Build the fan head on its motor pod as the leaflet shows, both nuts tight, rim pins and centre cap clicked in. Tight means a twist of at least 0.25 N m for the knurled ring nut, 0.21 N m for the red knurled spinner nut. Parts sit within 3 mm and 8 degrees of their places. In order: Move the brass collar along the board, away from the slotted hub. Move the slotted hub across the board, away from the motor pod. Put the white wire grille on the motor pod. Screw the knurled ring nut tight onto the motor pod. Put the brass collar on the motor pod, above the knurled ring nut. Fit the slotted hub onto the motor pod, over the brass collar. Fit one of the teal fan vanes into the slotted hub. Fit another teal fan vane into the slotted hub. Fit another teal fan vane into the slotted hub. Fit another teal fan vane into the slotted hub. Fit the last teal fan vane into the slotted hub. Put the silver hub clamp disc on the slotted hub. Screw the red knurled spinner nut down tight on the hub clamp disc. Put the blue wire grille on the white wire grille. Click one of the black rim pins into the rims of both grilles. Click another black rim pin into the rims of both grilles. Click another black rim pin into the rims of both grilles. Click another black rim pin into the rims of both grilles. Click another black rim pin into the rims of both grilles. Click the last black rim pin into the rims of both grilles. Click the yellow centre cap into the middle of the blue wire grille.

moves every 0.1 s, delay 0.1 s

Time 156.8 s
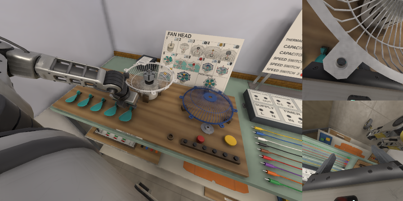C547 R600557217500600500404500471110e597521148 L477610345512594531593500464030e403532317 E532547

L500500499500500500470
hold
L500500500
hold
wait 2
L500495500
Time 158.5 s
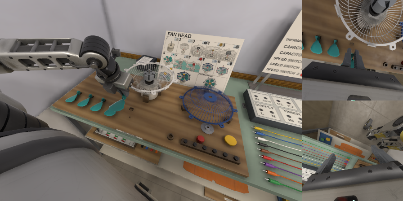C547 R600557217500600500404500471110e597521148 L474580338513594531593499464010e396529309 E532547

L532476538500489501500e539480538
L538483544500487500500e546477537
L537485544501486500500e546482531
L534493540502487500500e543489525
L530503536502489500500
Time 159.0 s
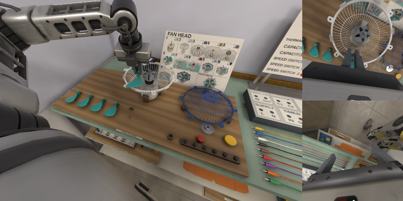C547 R600557217500600500404500471110e597521148 L490566356505595532599500484010e416519326 E532547

L519515523501493500500
L508522510
L502516503501499499500
hold
hold
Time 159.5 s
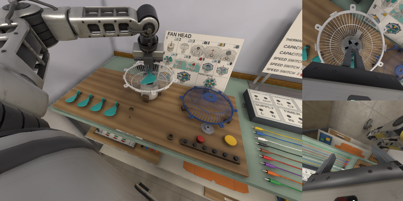C547 R600557217500600500404500471110e597521148 L499572367501594534600500495010e428520332 E532547

hold
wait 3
L499502501
L498504501
L499505501
L500506500
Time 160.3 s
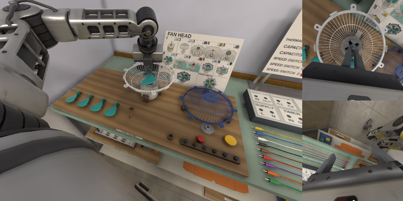C547 R600557217500600500404500471110e597521148 L498573367502594534600500495010e427520332 E532547

L500507500
L500507500
L500505500
hold
hold
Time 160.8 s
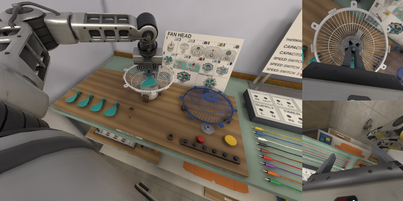C547 R600557217500600500404500471110e597521148 L499576367502594534600500495010e427522332 E532547

hold
L500500500500500500510
L500500500500500500507
hold
hold
L500495498
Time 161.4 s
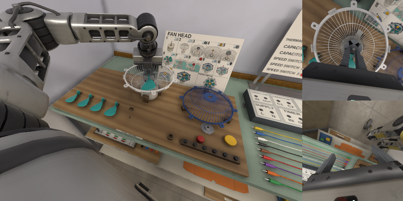C547 R600557217500600500404500471110e597521148 L499576367502594534600500495017e427522332 E532547

L500486495
L493484491500502500500
L480489488500504500500
L465497484499507500500
L454502481499509500500
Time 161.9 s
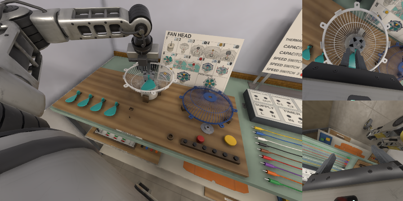C547 R600557217500600500404500471110e597521148 L493571363503594534600500491017e422521330 E532547

L448504478500511500513
L446504477500511500500
L446507478500511500500
L447511478500511500500
L457523482500509501500e470519448
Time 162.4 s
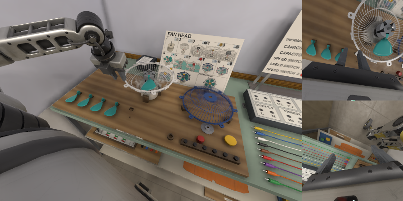C547 R600557217500600500404500471110e597521148 L465574351510594533596500471030e395529308 E532547

L473540489500505501500
L488550497500503500500
L497551503
L501543506
L503533507
